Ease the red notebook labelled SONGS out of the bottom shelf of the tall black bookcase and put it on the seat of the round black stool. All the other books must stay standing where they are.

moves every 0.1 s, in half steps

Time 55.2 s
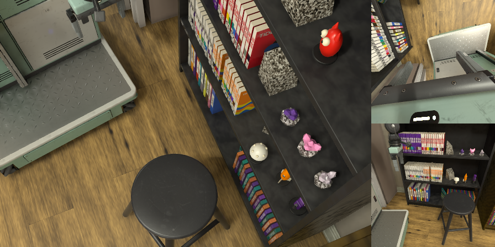C567 R446740420500600500415500447110e430597421

hold
R500502500
R500510500e500512500
R499522502e499524502
R499532502e497534501
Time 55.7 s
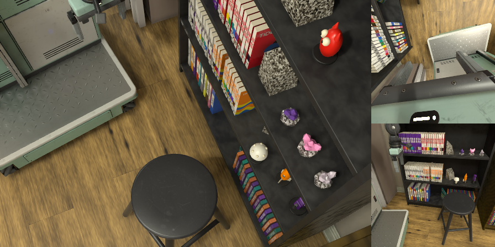C567 R446743420500600500415500447110e430600421

R500542500e501542498
R500550500e507550497
R499552502e508550495
R500546500e504546498
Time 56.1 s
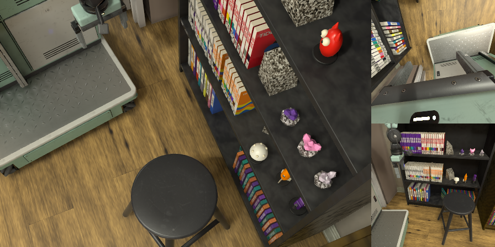C567 R446753420500600500415500447110e432610421

R500540500e500540500
R500538500e500540500
R500538500e498538499
R500538500e498540499
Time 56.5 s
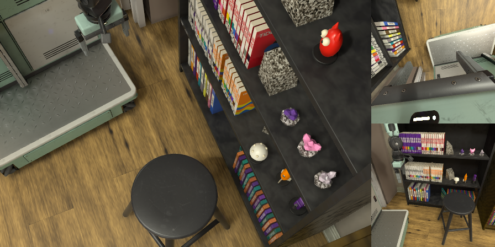C567 R446762420500600500415500447110e432619420

R499540502e500542500
R499538502e499540502
R500538500e499540502
R498540499e500540500
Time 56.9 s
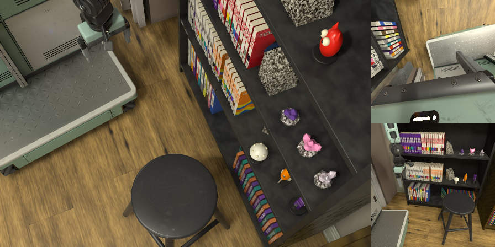C567 R446771420500600500415500447110e432628421

R500540500e500540500
R499540502e500540500
R499540502e500540500
R500538500e497538501
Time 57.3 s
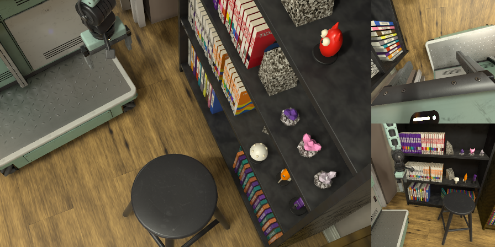C567 R446780420500600500415500447110e432637421

R500538500e497540501
R500536500e496538502
R500528500e490530505
R500518500e492520505
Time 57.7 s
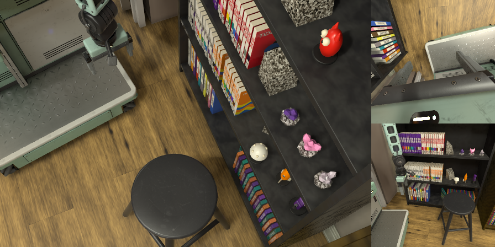C567 R446788420500600500415500447110e431645421

hold
hold
hold
hold
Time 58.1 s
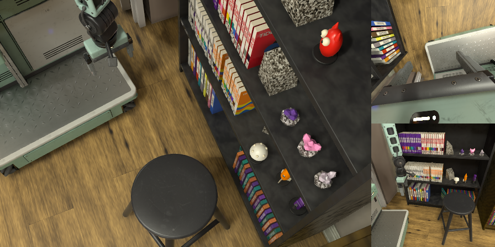C567 R446788420500600500415500447110e430646421

hold
R504504498498496499500
R516514493496490495500
R532526487490482489500
R548538480486472484500
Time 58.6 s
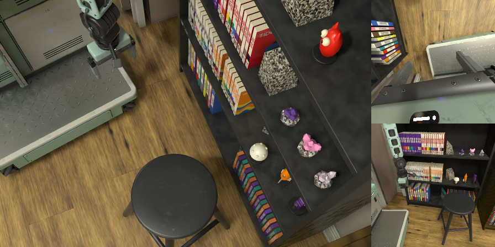C567 R449791418504600497419501441110e432649422

R562548480484462481500
R576556484483454475500
R588564491481446469500e542576508
R593568502483440466500
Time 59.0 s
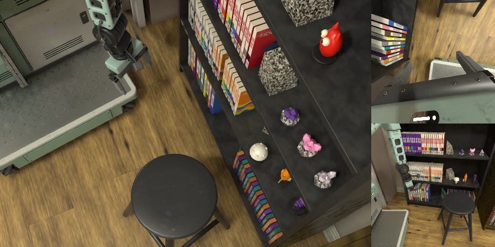C567 R465803414524596489444504418110e441662423

R593568518485438464500
R589566532487436461500
R581566548490436459500
R566560557495438459500
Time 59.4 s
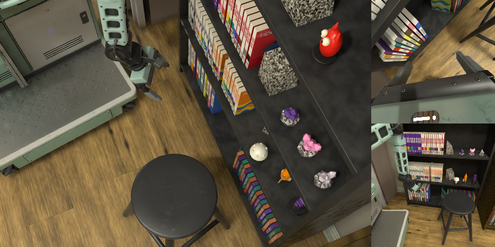C567 R484818421552585498488505401110e449683424

R548552567498442458500e519602496
R530542568501450461500e515596488
R517534567503456464500
R506526558506462468500
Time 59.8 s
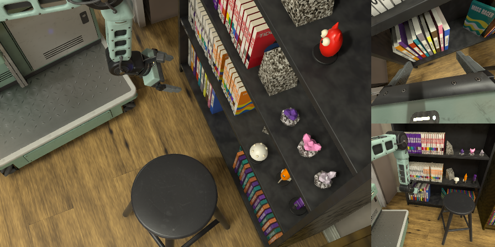C567 R492828435571567521527502404110e452703423

R498520548507470474500e501566491
R494512536506478480500e501546487
R495506523504486486500
R495502511
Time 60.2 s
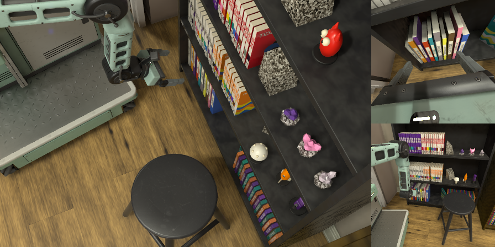C567 R491831443575555537544500410110e452714422

R500500504
R499500502
hold
hold
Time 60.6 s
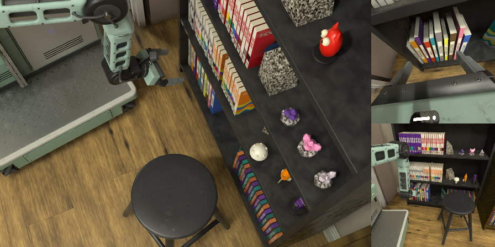C567 R491831443575554537544500410110e452714422

R502500504501500498460
R509502508502500497460
R515506517503502492460
R521508523505504489500
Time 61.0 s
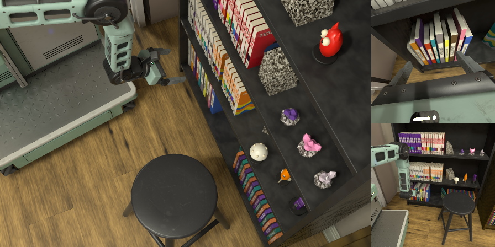C567 R493832445577552538544500410096e451717422

R527510529506506487460
R533512535507506485460
R536512537507506485460
R538510533506506487460
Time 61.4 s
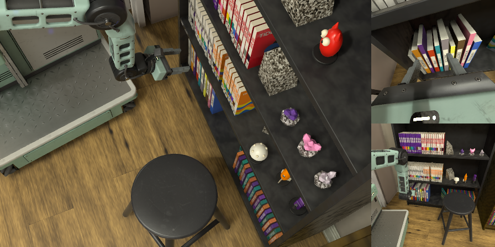C567 R500835452583542536540500408050e449725425

R537508528505504489460
R533506523503502492470
R530504516
R528500515
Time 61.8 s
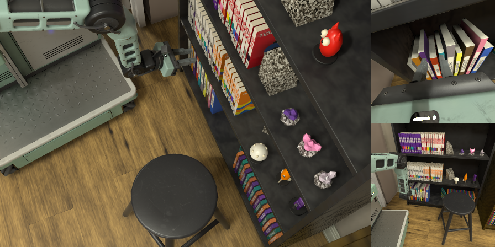C567 R507836457586536536538500408030e447731426

R528500512
R526500511
R522502509
R518500509
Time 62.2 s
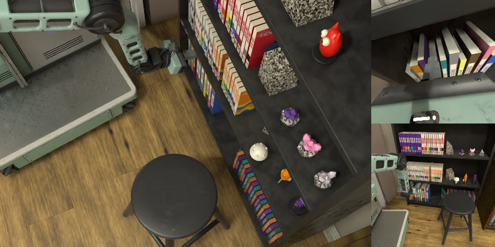C567 R513837460586536536538500408000e447733427

R515500507
R510498504
hold
R502498501
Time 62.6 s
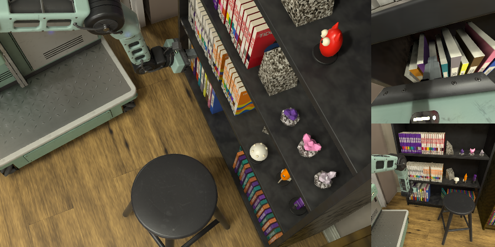C567 R515837461586536536538500408000e447733427

hold
hold
R500498500500500500512
R502500501500500500517
hold
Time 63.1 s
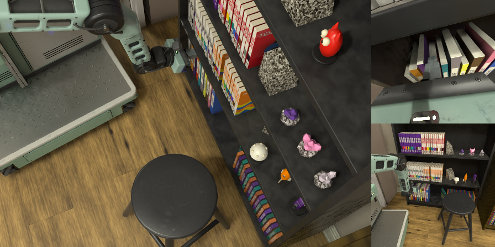C567 R515837461586536536538500408000e446734427

R502500501501500498522
R502500501
R502502501500500500505
hold
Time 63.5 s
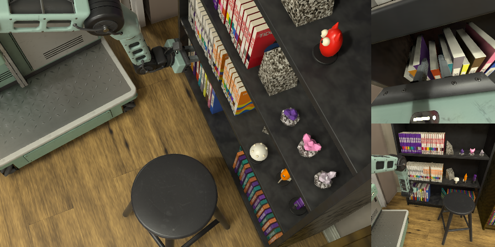C567 R516837461586536536538500408027e446734427

hold
R500504500
R500510500
R500516500
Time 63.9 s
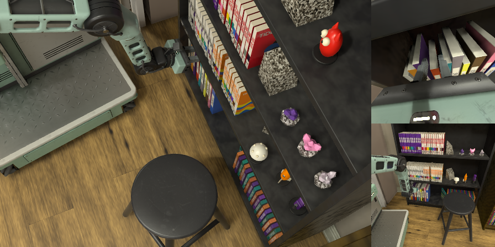C567 R516839461586536536538500408027e446736427

R500520500
R499522502
R499524502
R502524501
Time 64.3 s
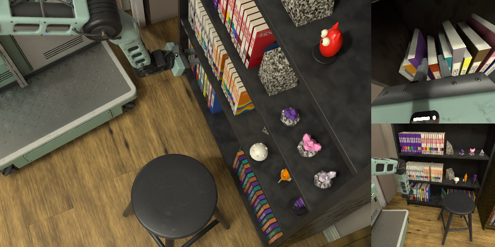C567 R516843461586536536538500408027e444741427

R502514501
hold
hold
hold
R501500498500500500473
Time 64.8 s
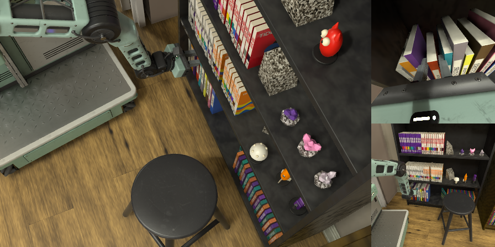C567 R516845461586536536538500408027e443743426

hold
hold
R502498501
hold
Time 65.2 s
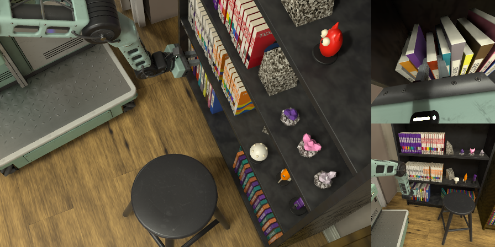C567 R516845461586536536538500408021e443743426

hold
R502496501
R500490500
R498484499
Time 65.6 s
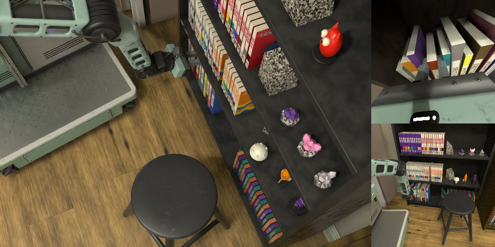C567 R516844461586536536538500408021e443742426

R498482499
R497486501
R497492501
hold
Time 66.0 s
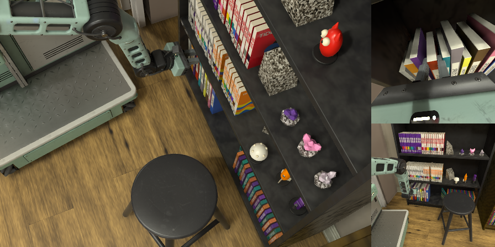C567 R515842461586536536538500408021e445739426

hold
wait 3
R495498497
R489496495
R479494492
